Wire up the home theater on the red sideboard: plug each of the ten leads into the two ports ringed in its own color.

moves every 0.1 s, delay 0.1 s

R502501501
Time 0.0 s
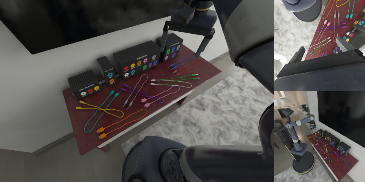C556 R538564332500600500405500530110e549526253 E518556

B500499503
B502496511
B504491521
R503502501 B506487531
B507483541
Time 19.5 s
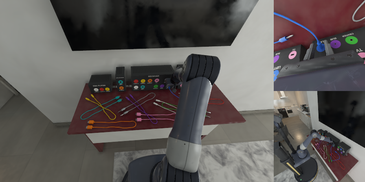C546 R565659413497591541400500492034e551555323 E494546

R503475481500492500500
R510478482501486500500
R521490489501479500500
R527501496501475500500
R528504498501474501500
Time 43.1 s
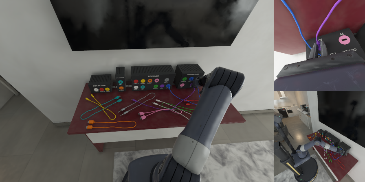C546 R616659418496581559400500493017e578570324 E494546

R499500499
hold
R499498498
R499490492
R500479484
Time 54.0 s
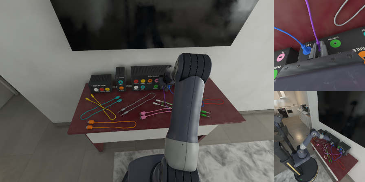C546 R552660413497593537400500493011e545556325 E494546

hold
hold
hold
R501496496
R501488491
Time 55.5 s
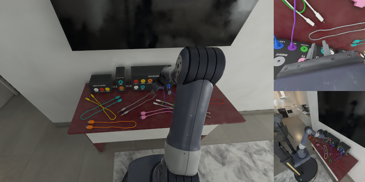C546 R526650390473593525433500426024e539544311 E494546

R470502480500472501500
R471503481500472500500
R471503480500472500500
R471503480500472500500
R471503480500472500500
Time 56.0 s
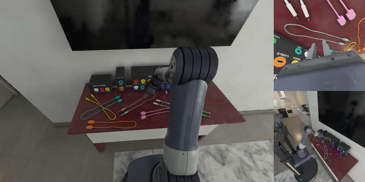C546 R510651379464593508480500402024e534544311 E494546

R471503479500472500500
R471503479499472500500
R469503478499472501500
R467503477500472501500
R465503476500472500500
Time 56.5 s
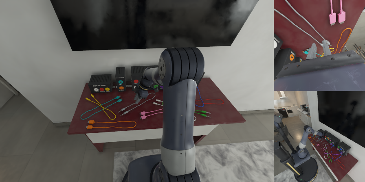C546 R493653368465593487533500406024e526546312 E494546

R467507477500476500500
R472513482500483500500
R480514487500490501500
R488511493
R494508496
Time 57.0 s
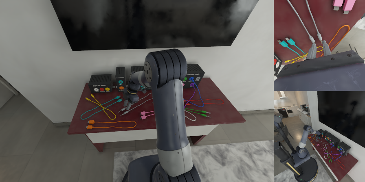C546 R480658359469593478558500419024e518548314 E494546

hold
R500502499
hold
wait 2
R502509497
R503517496500500499500
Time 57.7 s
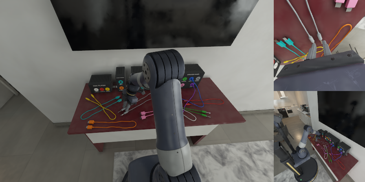C546 R480660359469593478558500418024e518549315 E494546

R503521497
R502521498
R501517499
R500511499
R500505499
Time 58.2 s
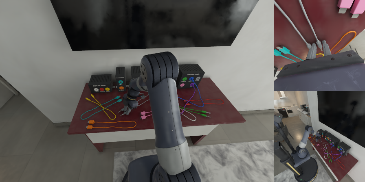C546 R480670358470593478558499418024e516553319 E494546

hold
hold
R501502499500500500476
hold
hold
hold
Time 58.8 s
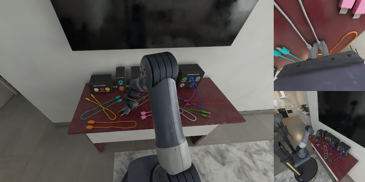C546 R480670358470593478558500418013e516553319 E494546

hold
hold
R502492500
R506482501500502500500
R514475506500510500500
R523474510500517500500
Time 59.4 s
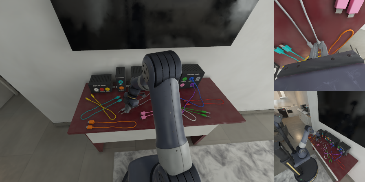C546 R483663359469593480552500415012e519549315 E494546

R532478515500523500500
R537485517500526500500
R538489517500527500500
R536491517500527500500
R534493515500527500500
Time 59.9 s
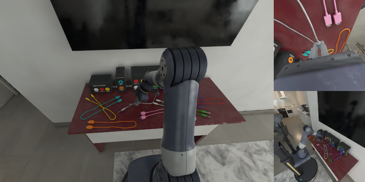C546 R501654368463593497507499400012e530544309 E494546

R535494516501528500500
R534494515500528499500
R534494515500528499500
R534494515500528500500
R534495515500528500500
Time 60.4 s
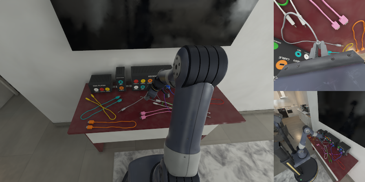C546 R520650377466593516455499411012e537541305 E494546

R534495515500528499500
R534494514501528499500
R535494514501527500500
R537494515500528500500
R539494516500528500500
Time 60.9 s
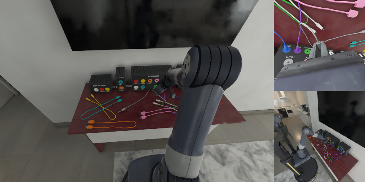C546 R539647385479593531416499445012e541540303 E494546

R541493516500528500500
R543492518500527500500
R540493522500525499500
R527497527500518499500
R511502528500510500500
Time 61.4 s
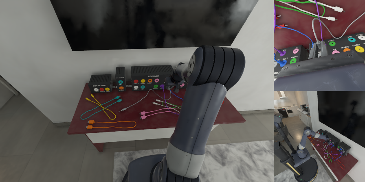C546 R559643397495593536401500488012e546543308 E494546

R502503522500505500500
R500502513
R499501506
R499501502
hold
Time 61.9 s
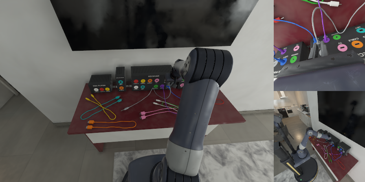C546 R559644404497593536400500493012e546547313 E494546

R500500500
hold
R500501499
R500501499
hold
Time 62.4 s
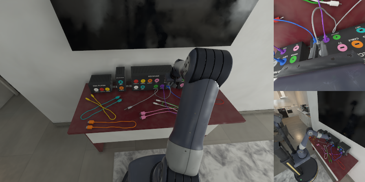C546 R559644404497593536400500493012e546547313 E494546

hold
hold
hold
R499501499
hold
hold
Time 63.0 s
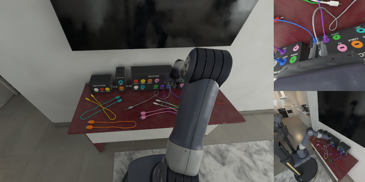C546 R559644404497593536400500493012e546547313 E494546

hold
R500500500
R500500501501500500500
R500501503
R499501504
R499501505
R500500505
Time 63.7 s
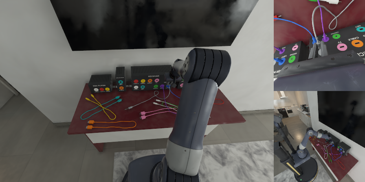C546 R559644407497593537400500493012e546547314 E494546

R500501505
R499501505
R499501505
R499500505
R499501505
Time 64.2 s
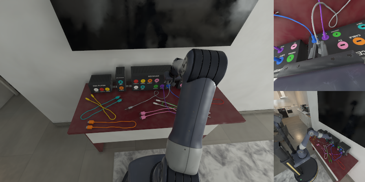C546 R559644409497593537400500493012e546549316 E494546

R499501506
R499501506
R499501506
R499501507
R499501508
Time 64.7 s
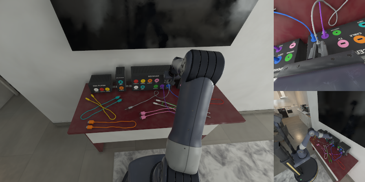C546 R559644412497593536400500493012e546550318 E494546

R499501508
R499501508
R499501509
R499501509
R498501510
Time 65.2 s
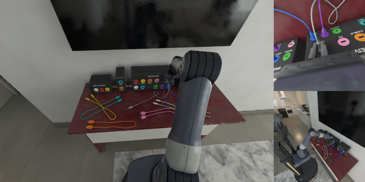C546 R559644414497594535400500493012e546552321 E494546

hold
hold
R499501504
R499501499
R499501497
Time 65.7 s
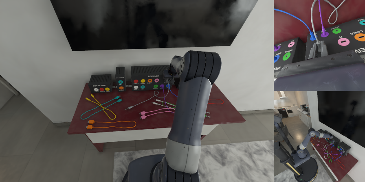C546 R559644414497593537400500493012e546551319 E494546

hold
hold
R500500499500500500500
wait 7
R500500499500500500512
hold
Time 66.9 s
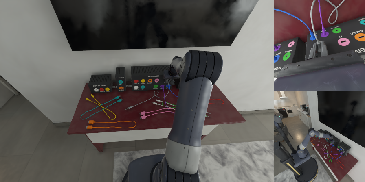C546 R559644414498593537400500493012e546551319 E494546

hold
hold
hold
R500496495
R500487489
R497479482500495500500
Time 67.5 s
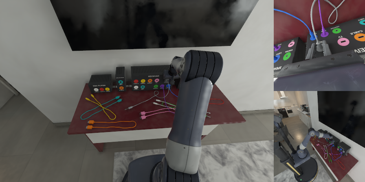C546 R559642412498593537400500493024e546549316 E494546

R492476475500489500500
R481485474500483500500
R468500477500477500500
R461511480499473500500
R461513482499472500500
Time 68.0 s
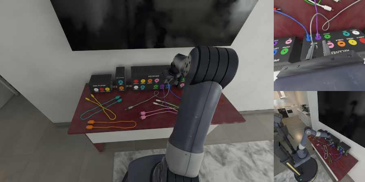C546 R548636400487593535407500464024e543542307 E494546

R464511483500472501500
R466510483500471501500
R468510484500471500500
R469511484500472500500
R468511483500472500500
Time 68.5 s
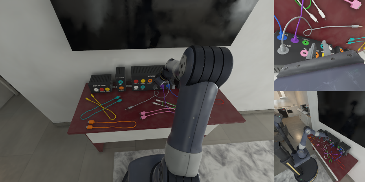C546 R529642391471593523439500421024e539543308 E494546

R468511483500471500500
R469510483500471501500
R469510483500472501500
R468511482500472500500
R467512481500472500500
